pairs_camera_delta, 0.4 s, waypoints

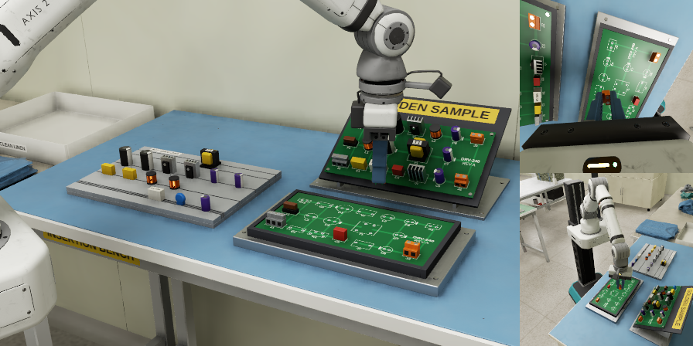R 188 -1 1112, 4 92 39, -20 39 -90, 13. Base. Camera 553, -5 -92 -39

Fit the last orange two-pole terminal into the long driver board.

position x=+74 y=+30 z=-24 rotation rx=+0.9 ry=+16.4 rz=+6.6 grip=-13 | base forward=+0 left=+0 turn_left=+0.0
